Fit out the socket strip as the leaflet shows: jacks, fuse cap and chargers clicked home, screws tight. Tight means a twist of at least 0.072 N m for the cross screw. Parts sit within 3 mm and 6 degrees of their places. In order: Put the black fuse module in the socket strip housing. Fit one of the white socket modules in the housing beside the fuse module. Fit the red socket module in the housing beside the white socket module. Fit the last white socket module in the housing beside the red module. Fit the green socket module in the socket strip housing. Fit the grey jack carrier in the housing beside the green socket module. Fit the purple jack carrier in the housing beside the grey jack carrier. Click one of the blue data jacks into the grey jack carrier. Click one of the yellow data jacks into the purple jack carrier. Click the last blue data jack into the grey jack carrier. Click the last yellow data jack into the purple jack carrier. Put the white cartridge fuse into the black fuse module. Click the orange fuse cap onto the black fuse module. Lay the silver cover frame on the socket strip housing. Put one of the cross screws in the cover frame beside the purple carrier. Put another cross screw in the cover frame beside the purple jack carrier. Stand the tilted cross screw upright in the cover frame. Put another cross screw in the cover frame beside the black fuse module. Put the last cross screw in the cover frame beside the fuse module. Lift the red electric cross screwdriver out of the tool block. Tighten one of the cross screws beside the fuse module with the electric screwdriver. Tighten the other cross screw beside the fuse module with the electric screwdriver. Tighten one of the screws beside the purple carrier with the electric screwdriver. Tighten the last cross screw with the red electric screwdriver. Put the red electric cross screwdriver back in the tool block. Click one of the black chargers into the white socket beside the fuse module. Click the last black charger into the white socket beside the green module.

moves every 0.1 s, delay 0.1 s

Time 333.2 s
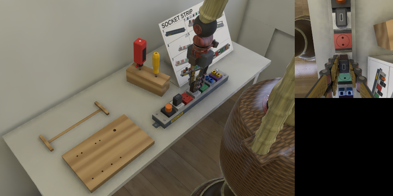C546 R552699461501600500432501573023e576532433

R502507499
R502508499
R502509499
R502509499500500500500
R502508499
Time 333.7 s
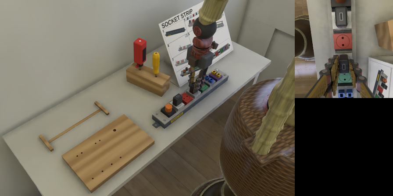C546 R552701461501600500432501573023e574534434

R502509499
R502508499
R501506499
R502504499
R502501499
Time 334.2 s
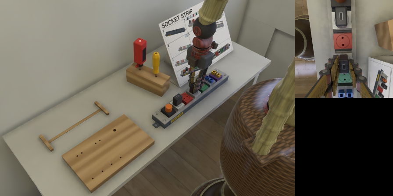C546 R552701461501600500432501573023e574534434

R502499499
R502498499
hold
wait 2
R501498499500500500519
hold
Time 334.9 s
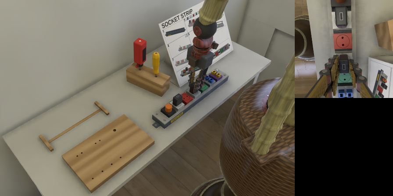C546 R552701461500600500432500573023e575533434

hold
hold
hold
hold
hold
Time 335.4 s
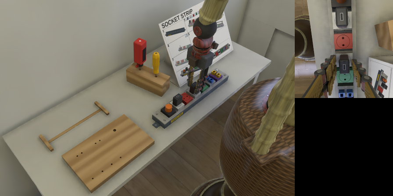C546 R552701461500600500432500573042e575533434

hold
hold
R501490499
R502480499
R503468498
R505460496
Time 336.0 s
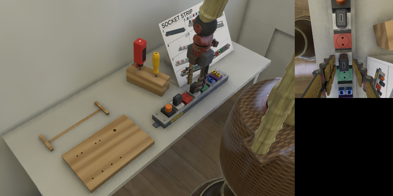C546 R553695460500600500432500573042e579528429

R510457491
R515461485
R515471484
R512480488
R508489493
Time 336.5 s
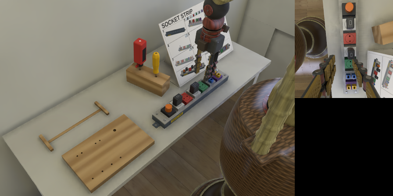C546 R558677454500600501432500573042e591516414

hold
hold
hold
hold
hold
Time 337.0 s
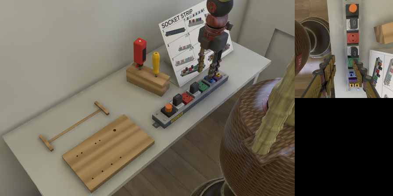C546 R559675454500600500432500573042e592515414

R502498499
hold
hold
hold
hold
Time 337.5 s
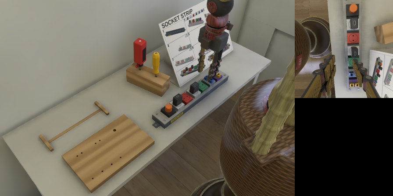C546 R559675453500600500432500573042e592515413

hold
hold
hold
hold
hold
